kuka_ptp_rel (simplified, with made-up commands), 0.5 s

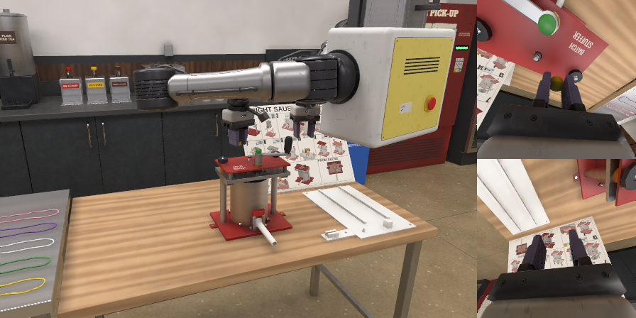R joints 108 18 -121 131 87 -60 134, 331 -50 290, 0 0 -100, 42 91 0, 42. L joints 83 57 -94 136 80 -86 82, 361 220 301, 0 1 -100, -5 100 1, 22. Torso joints 432. Base. Camera -561 890 631, 76 -56 -33, -59 -81 1

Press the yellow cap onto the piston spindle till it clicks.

L: PTP_REL {A1 -1.59, A2 -6.09, A3 -1.69, A4 -0.07, A5 -2.61, A6 0.75, A7 -1.06}
L: GRIP(10.6)
